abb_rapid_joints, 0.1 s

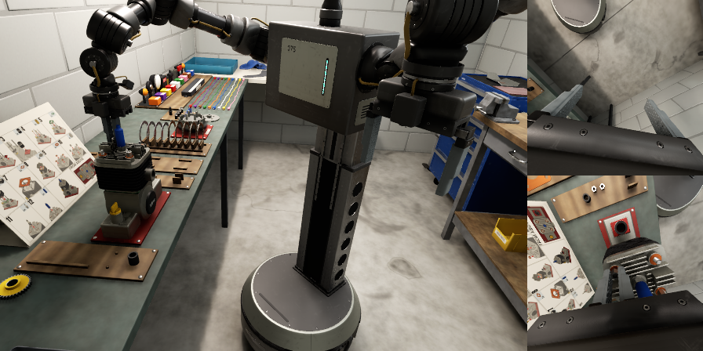R joints 113 18 -128 74 -67 29 103, 629 -245 1066, 0 0 -100, -66 75 0, 12. L joints -20 135 20 103 -72 39 126, 439 486 1226, 0 0 -100, 0 100 0, 110. Torso joints 795. Base. Camera 878 670 1442, -58 -65 -49, -76 65 5
T_ROB_R: MoveAbsJ [113.0,18.3,-127.7,73.8,-66.6,29.2,103.3], vmax, fine, tool0;
T_ROB_R: g_MoveTo 12.0;
T_ROB_L: MoveAbsJ [-19.8,135.3,20.1,103.1,-72.0,39.1,125.8], vmax, fine, tool0;
T_ROB_L: g_MoveTo 110.0;
Set_torso [795.2];
Set_base [0.0,0.0,0.0];

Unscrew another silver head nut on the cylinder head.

T_ROB_R: MoveAbsJ [114.1,18.0,-129.8,74.6,-64.7,30.4,72.3], vmax, fine, tool0;
T_ROB_R: g_MoveTo 0.0;
T_ROB_L: MoveAbsJ [-19.7,135.3,20.2,103.2,-72.1,39.1,125.8], vmax, fine, tool0;
